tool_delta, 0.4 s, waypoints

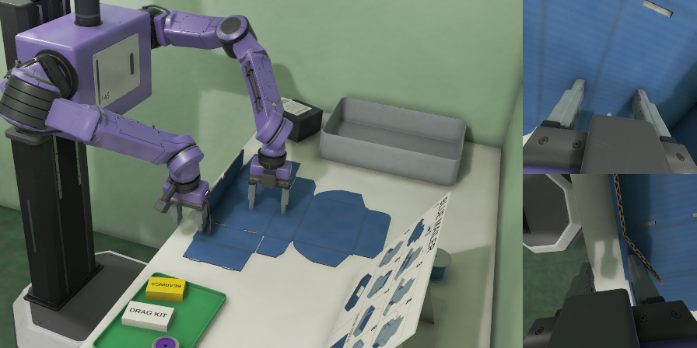R -109 883 1263, 7 97 23, 95 0 -31, 50. L 76 895 1368, 0 100 0, -99 0 15, 69. Base. Camera 1670, 3 51 86, 100 -7 0

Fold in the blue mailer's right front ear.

R560519516499500510501 L501501513500500501501 B500500500
